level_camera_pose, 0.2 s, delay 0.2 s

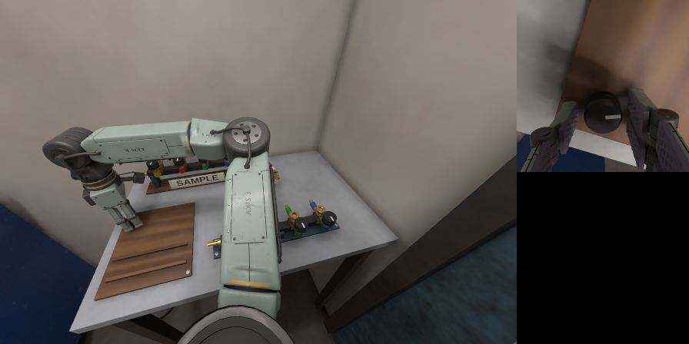R -384 440 312, 0 100 0, 55 0 -83, 45. Base. Camera 467, 0 64 77, 100 0 0
R404610328500600500555500417045 B500500500

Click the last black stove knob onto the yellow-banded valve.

R404610328500600500556500417024
